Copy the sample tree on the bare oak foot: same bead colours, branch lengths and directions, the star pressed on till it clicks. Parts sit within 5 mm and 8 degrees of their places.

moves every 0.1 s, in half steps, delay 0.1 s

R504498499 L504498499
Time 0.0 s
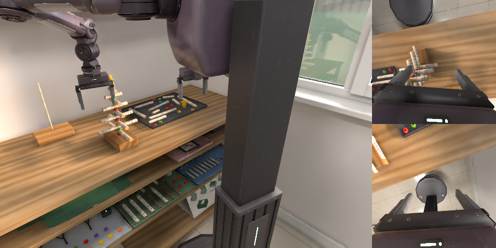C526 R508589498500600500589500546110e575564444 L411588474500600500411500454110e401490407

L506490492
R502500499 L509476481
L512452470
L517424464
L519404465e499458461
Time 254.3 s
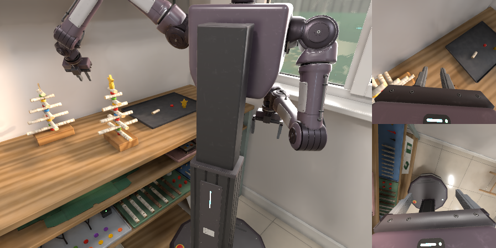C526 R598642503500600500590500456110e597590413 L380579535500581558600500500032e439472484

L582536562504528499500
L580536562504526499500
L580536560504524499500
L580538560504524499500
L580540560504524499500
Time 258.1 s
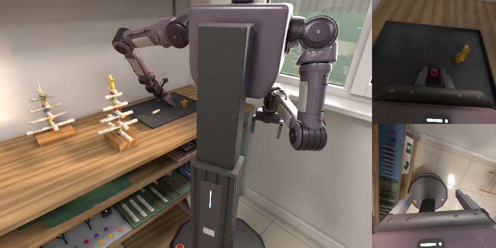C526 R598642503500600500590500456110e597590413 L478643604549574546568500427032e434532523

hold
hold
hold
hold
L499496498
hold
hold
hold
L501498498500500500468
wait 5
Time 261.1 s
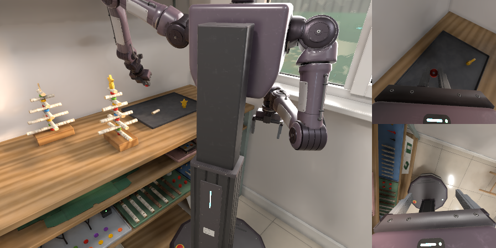C526 R598642503500600500590500456110e597590413 L438600586514574565598500479020e435481503

L413452452500462500500
L413454450500464500500
L412454448500464500500
L410456449500462500500
L409458445501462502500
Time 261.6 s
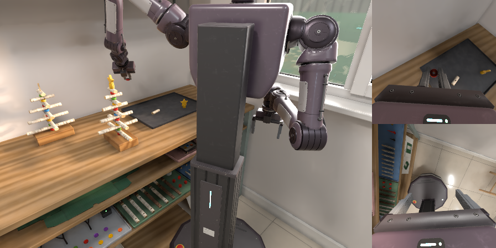C526 R598642503500600500590500456110e597590413 L413587573491574566599500515020e441470492

L409460443501462502500
L408462441500462500500
L408464439500462500500
L409468435500464500500
L409468435500464500500
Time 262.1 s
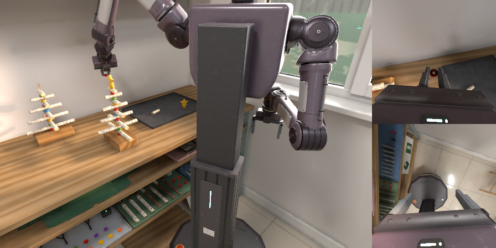C526 R598642503500600500590500456110e597590413 L388577558468574559587500549020e445465486

L410472432500464500500e503498480
L412474432498464501500e499502484
L415478427498464501500e498504494
L415480427500466500500e498500521
L416484424501466502500e497502549
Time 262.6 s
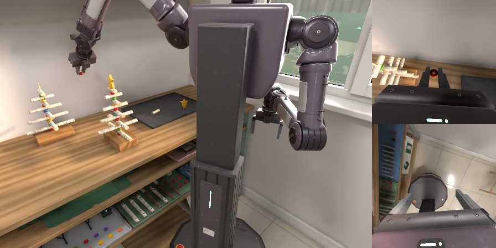C526 R598642503500600500590500456110e597590413 L363571539450575544566500575020e445465484

L417488422501466502500e493508554
L421492421500470500500e484518530
L427496419500474500500
L439500426501480502500
L456502442
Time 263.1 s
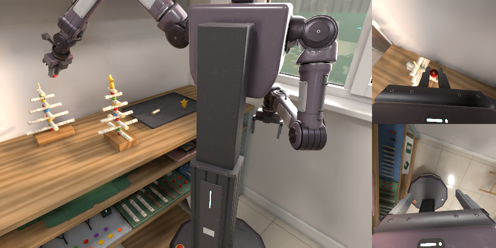C526 R598642503500600500590500456110e597590413 L341569518440575529543499590020e441469489

L472500460
L485500477
L495500489
hold
hold
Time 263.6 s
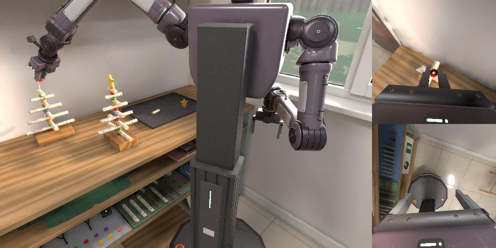C526 R598642503500600500590500456110e597590413 L335570510439574527541500591020e439472487

L501496498
hold
hold
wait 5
L504500499
hold
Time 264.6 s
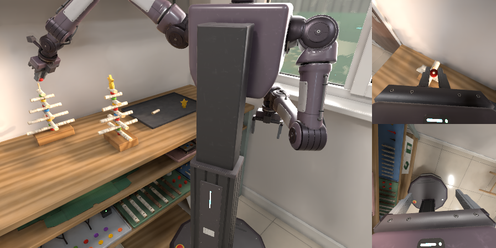C526 R598642503500600500590500456110e597590413 L335570510439574527541500591020e439472487

hold
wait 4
L488498503
L475498507
L473502508
L481506505
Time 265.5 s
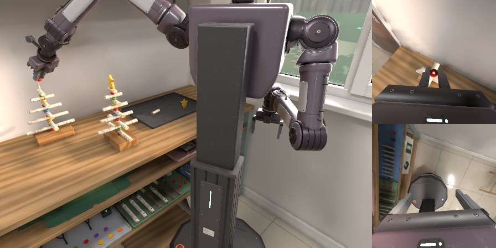C526 R598642503500600500590500456110e597590413 L332570511439574527541500591020e436475488

L492508502
L499508498
L501512498
L502520499
L502538499
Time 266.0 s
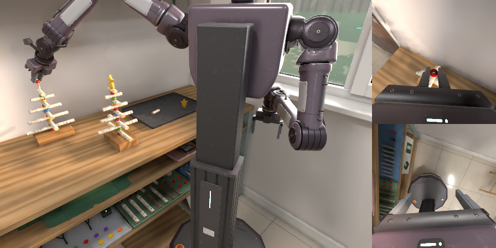C526 R598642503500600500590500456110e597590413 L330573512439574527541500591020e434478488

L501548498498500501500
L502536499
L501516498
hold
hold
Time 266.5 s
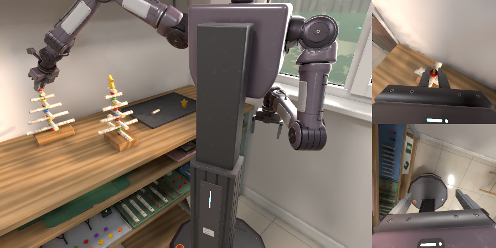C526 R598642503500600500590500456110e597590413 L330582512439574527541501591020e432483489

L502498499
hold
L502498499500500500512
hold
hold
hold
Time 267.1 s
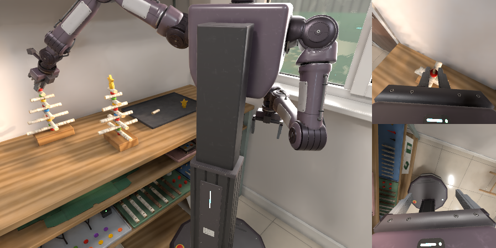C526 R598642503500600500590500456110e597590413 L330582512439574527541501591032e432483489

L505496496
L520486490
L537472485
L554460487500506500500
L570456497502516499500
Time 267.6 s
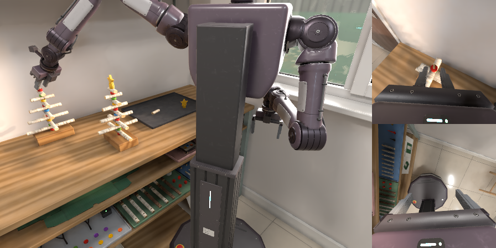C526 R598642503500600500590500456110e597590413 L337577510439574528542501591032e437475487

L575462514502526499500e537454498
L577472530500534500500e532466524
L580484540500538500500e526478549
L584490545499538498500e523486564
L587492548499538498500e520494569
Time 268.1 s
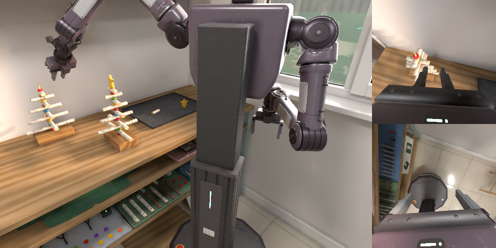C526 R598642503500600500590500456110e597590413 L358570518450574544567501574032e446465496

L589496549500540500500e516500564
L592502553502540499500e515508566
L593508555502538499500e513518575
L593516555499538498500e512520563
L593520557499540498500e510510537
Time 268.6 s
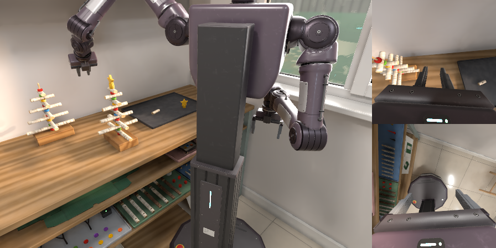C526 R598642503500600500590500456110e597590413 L382571533469575559589501546032e451467514

L596524558501540498500e508506521
L595528556502538499500
L593534555502538499500
L589538556500538500500
L586544554500536500500
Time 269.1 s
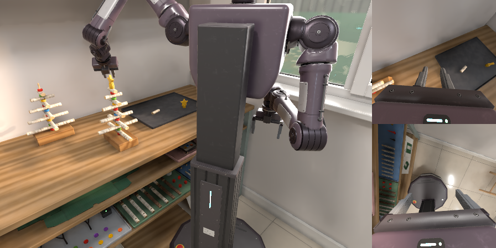C526 R598642503500600500590500456110e597590413 L405579548490574566599500515032e453468518

L586548554500536500500
L584550553500536500500
L583552551499534498500
L580556548499534498500
L576562547500534500500
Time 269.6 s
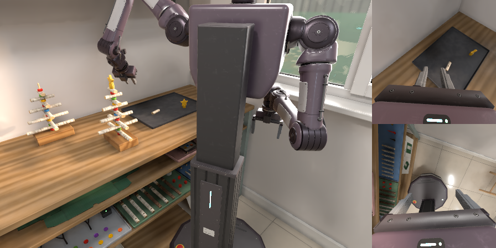C526 R598642503500600500590500456110e597590413 L431595565515575565597500478032e449475523

L571568544500534500500
L568572543500532500500
L560578537502530499500
L555584532502528499500
L545588527500522500500
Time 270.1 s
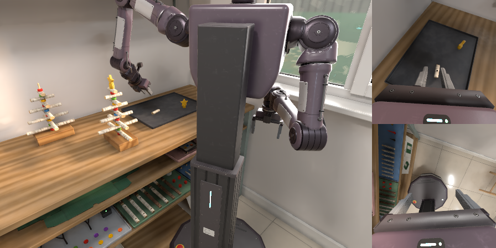C526 R598642503500600500590500456110e597590413 L448617577534574558586500450032e440493526

L535588521498514501500
L522572512500506500500
L512554505
L506534500
L504516499
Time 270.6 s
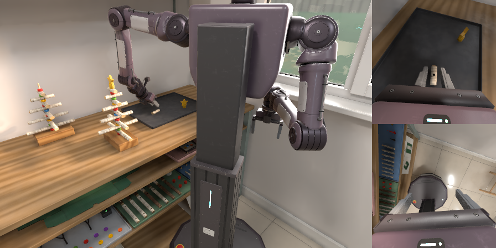C526 R598642503500600500590500456110e597590413 L454635581538574556583500444032e434509524

L501504498
hold
L499498498
hold
hold
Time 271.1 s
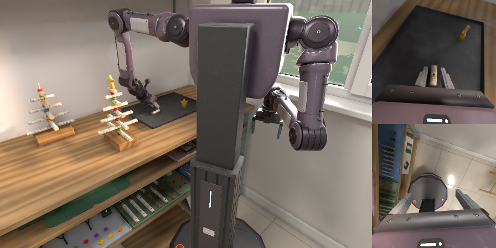C526 R598642503500600500590500456110e597590413 L454636581538574556583500444032e433511523

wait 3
L503510497501500502500
L505524495
L503528495
L499524496
L501516498
